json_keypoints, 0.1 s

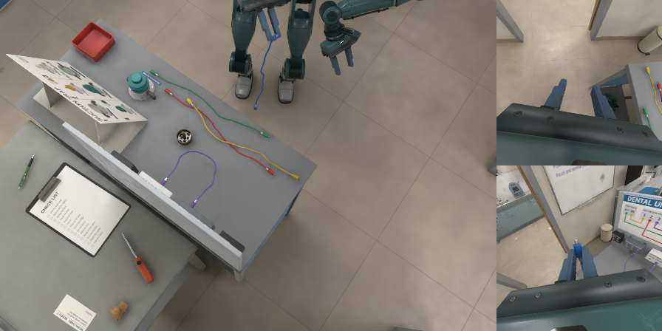R 606 5 1447, 81 42 -41, 47 -88 1, 13. L 446 268 1060, 45 42 -79, 67 -74 -1, 47. Base. Camera 1270 -2 2431, -30 -2 -95, -11 99 2
{"right": {"points": [508.7, -45.5, 1496.4, 598.2, 19.7, 1447.2, 613.4, -9.1, 1447.6]}, "left": {"points": [391.5, 217.8, 1154.6, 468.4, 243.1, 1060.0, 423.4, 292.7, 1060.3]}, "base": [0.0, 0.0, 0.000]}

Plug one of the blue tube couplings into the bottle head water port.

{"right": {"points": [508.7, -45.4, 1496.4, 601.0, 14.3, 1447.4, 610.5, -3.6, 1447.6]}, "left": {"points": [391.4, 217.9, 1154.8, 468.4, 243.2, 1060.2, 423.3, 292.8, 1060.5]}, "base": [0.0, 0.1, 0.000]}
